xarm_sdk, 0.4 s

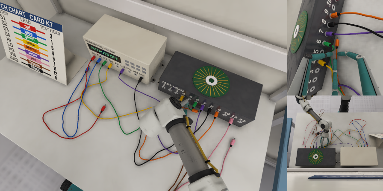R 730 -318 19, 66 -26 -70, -65 26 -71, 19, tips 0 -16 199, 14 8 199, -14 8 199. Base. Camera 386 -288 724, 40 21 -89, 47 -88 0
arm.set_servo_cartesian([729.6, -317.9, 18.6, -134.8, 0.1, -111.7])
arm.set_gripper_position(94)
arm.move_thumb(0.0, -15.7, 199.2)
arm.move_index(13.8, 8.0, 199.5)
arm.move_middle(-14.5, 7.8, 199.5)
base.move(0.0, 0.0, 0.0)

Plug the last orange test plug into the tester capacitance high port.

arm.set_servo_cartesian([729.2, -317.2, 13.5, -134.9, 0.0, -111.6])
arm.set_gripper_position(82)
arm.move_thumb(0.0, -14.0, 199.5)
arm.move_index(11.8, 7.0, 199.5)
arm.move_middle(-11.1, 6.4, 199.1)
base.move(0.0, 0.1, 0.0)
